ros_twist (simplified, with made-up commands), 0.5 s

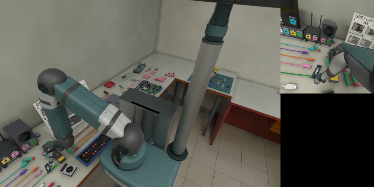R 167 -472 891, 40 -15 -90, -35 -94 0, 65, tips 15 -8 124, 16 100 125, 6 43 74. Base. Camera 386 199 1737, -73 -36 -58, -48 88 5

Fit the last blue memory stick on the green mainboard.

twist: {linear: {x: -0.030, y: 0.013, z: -0.027}, angular: {x: 0.00, y: -0.02, z: -0.07}}
gripper: {position: 0.056}
thumb: {thumb_x: 0.000, thumb_y: 0.005, thumb_z: -0.001}
index: {index_x: -0.001, index_y: -0.006, index_z: 0.000}
middle: {middle_x: 0.000, middle_y: 0.000, middle_z: 0.000}
cmd_vel: {linear: {x: 0.000, y: 0.000}, angular: {z: 0.000}}
